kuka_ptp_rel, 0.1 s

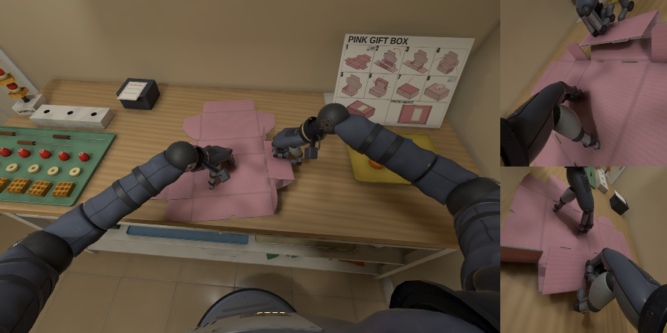R joints 44 46 -54 99 69 -61 -16, 525 -173 49, -2 -4 -100, 56 83 -5, 6, tips 15 18 107, 20 35 72, 6 43 74, -10 40 66, -22 39 60. L joints 41 26 -61 98 34 -62 22, 529 23 14, 2 -1 -100, -78 62 -2, 96, tips 14 10 123, 21 -100 126, 4 -105 124, -13 -102 122, -28 -101 104. Torso joints 720. Base. Head -8 54. Camera 118 -11 602, 58 -8 -81, -14 -99 0

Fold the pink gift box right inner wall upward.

R: GRIP(5.4)
L: GRIP(82.7)
